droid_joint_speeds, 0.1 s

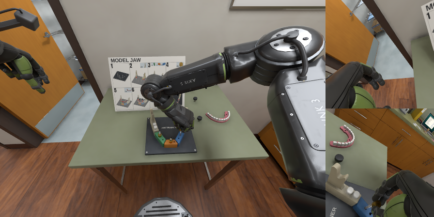R joints 115 9 -116 99 -65 104 5, 389 -93 963, 1 -1 -100, -26 -96 1, 6, tips 15 35 123, 23 56 125, 6 57 125, -10 42 56, -22 42 51. L joints 131 70 -96 112 79 -102 66, 434 371 1156, 1 1 -100, -86 -50 -2, 40, tips 15 -19 125, 24 -74 126, 6 -74 125, -10 -40 66, -22 -39 59. Torso joints 382. Base. Head -3 44. Camera 104 -1 1355, 72 -3 -70, -5 -100 0

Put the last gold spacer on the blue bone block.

[-0.03, -0.06, -0.05, -0.07, -0.01, 0.06, -0.02, 1.00, 0.000, 0.000, 0.000, 0.000, 0.000, 0.000, 0.000, 0.000, 0.000, 0.000, 0.000, 0.000, 0.000, 0.000, 0.000, 0.00, 0.01, 0.00, 0.00, 0.00, 0.00, -0.01, 0.58, 0.000, 0.000, 0.000, 0.000, 0.000, 0.000, 0.000, 0.000, 0.000, 0.000, 0.000, 0.000, 0.000, 0.000, 0.000, 0.000, 0.000, 0.000, 0.00, 0.00, 0.00]
